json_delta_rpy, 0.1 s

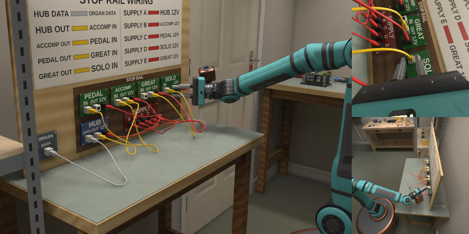R 679 -279 1030, 100 9 -1, 1 0 100, 24. Base. Camera 577 1347 1374, 6 -96 -27, -100 -6 1

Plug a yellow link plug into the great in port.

{"arm": {"position": {"x": -4.1, "y": -0.3, "z": -0.1}}}
